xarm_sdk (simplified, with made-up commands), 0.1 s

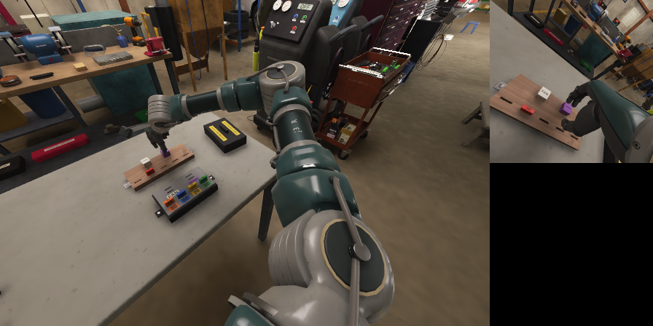R 647 -307 92, 5 -1 -100, 98 -19 5, 34, tips 15 22 125, 24 72 126, 7 71 126, -10 41 66, -22 40 59. Base. Camera 99 -71 540, 39 -57 -72, -82 -57 0
arm.set_servo_cartesian([647.1, -306.7, 92.2, 177.0, -0.1, 79.3])
arm.set_gripper_position(301)
arm.move_thumb(14.9, 22.4, 124.7)
arm.move_index(23.8, 71.7, 126.0)
arm.move_middle(6.6, 71.1, 125.6)
arm.move_ring(-9.8, 40.7, 65.5)
arm.move_little(-21.9, 39.8, 58.9)
base.move(0.0, 0.0, 0.0)

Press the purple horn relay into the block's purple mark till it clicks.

arm.set_servo_cartesian([675.5, -325.6, 64.1, 176.7, 0.0, 79.1])
arm.set_gripper_position(305)
arm.move_thumb(15.0, 22.5, 124.8)
arm.move_index(23.7, 71.8, 126.0)
arm.move_middle(6.6, 71.8, 125.6)
arm.move_ring(-9.9, 40.4, 64.9)
arm.move_little(-20.9, 38.7, 59.7)
